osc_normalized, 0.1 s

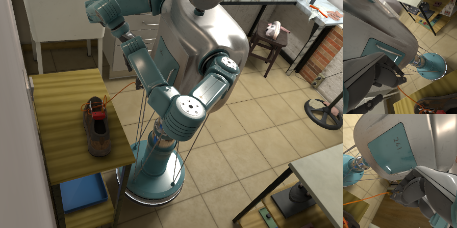R 275 51 349, 7 42 -90, -99 12 -3, 6, tips 15 32 124, 15 62 126, 7 43 74. L 261 99 297, 20 -19 -96, 97 19 16, 0, tips 16 -39 124, 16 -57 125, 7 -44 67. Base. Camera 604 781 1010, -42 -54 -73, -89 38 23

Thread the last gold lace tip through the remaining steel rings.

[-0.037, 0.026, 0.018, 0.029, -0.063, 0.067, 0.87, 0.000, 0.000, 0.000, 0.000, 0.000, 0.000, 0.000, 0.000, 0.000, -0.013, 0.005, 0.048, -0.007, -0.005, -0.028, 1.00, 0.000, 0.000, 0.000, 0.000, 0.000, 0.000, 0.000, 0.000, 0.000, 0.000, 0.000, 0.000]
